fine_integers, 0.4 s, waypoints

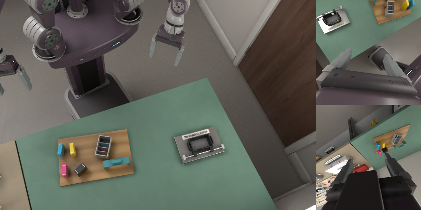R 196 -372 271, 43 -1 -90, 44 88 20, 94. L 364 164 281, 26 -35 -90, -79 -61 1, 94. Base. Camera 830 -294 1234, -29 31 -91, 56 83 10
19580,-37244,27118,6725,26150,1341,9400,36435,16389,28095,25830,-12662,5829,9400,0,0,0

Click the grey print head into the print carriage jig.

19644,-37249,27116,6727,26141,1333,9400,36500,16386,28078,25831,-12663,5835,9400,5854,-2278,1774
